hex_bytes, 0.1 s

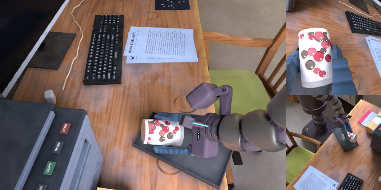R 33 594 390, -65 56 52, 9 -63 77, 78. Camera 688, -3 78 63, 100 3 0

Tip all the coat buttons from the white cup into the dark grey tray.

7D57FD7F77B9841856694
